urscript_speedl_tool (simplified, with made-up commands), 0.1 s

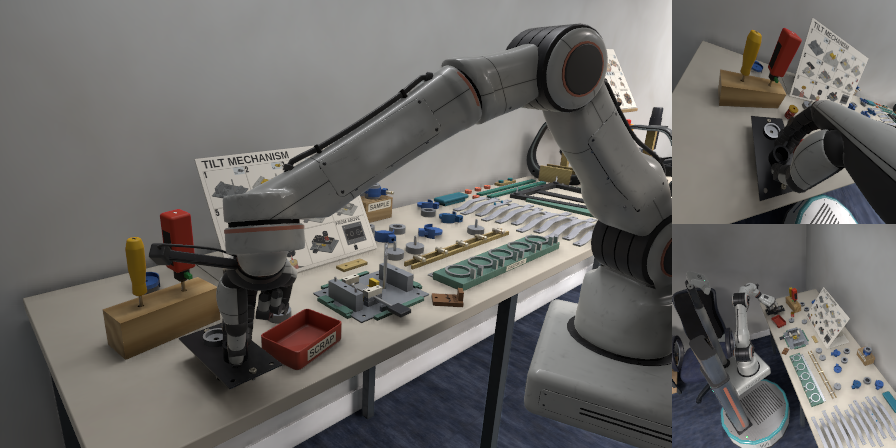R -149 407 644, -13 99 5, -13 -6 99, 28, tips 20 42 176, 35 92 179, 9 90 177, -14 60 80, -31 59 72. Base. Camera 476, 0 31 95, 100 -1 0

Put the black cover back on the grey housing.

speedl(in_tool([-0.032, 0.060, -0.103, -0.06, -0.05, 0.57]), a=5)
rq_move(231)
set_thumb([0.000, 0.000, 0.000])
set_index([0.000, 0.000, 0.000])
set_middle([0.000, 0.000, 0.000])
set_ring([0.000, 0.000, 0.000])
set_little([0.000, 0.000, 0.000])
set_base([0.000, 0.000, 0.00])
